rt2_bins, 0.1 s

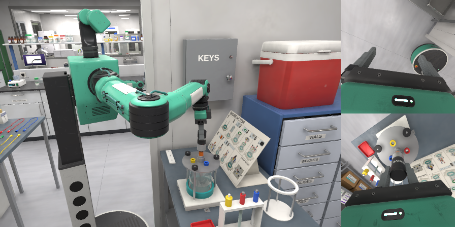R 416 -439 323, 7 -5 -100, 54 84 0, 37. L 482 627 130, 0 0 -100, 0 -100 0, 110. Base. Camera -71 -1137 736, 41 84 -35, 90 -44 -2

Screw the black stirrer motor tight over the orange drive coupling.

0 128 128 127 128 128 128 192 128 128 128 128 128 128 0 128 128 128
